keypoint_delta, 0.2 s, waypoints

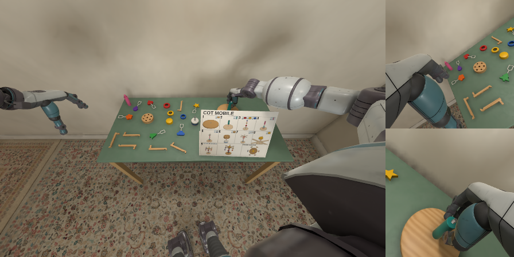R 291 674 716, -1 100 1, -14 -1 99, 22, tips 20 37 153, 34 83 155, 9 77 154. L -511 417 362, 0 100 0, -5 0 -100, 119, tips 22 14 152, 30 -130 154, 6 -130 154. Base. Head -20 54. Camera 775, 0 81 59, 100 0 0

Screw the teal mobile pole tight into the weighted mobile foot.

R499500501514500491489500509t501494500i500504500m500509499 L500499500500500500500500500 B500500500
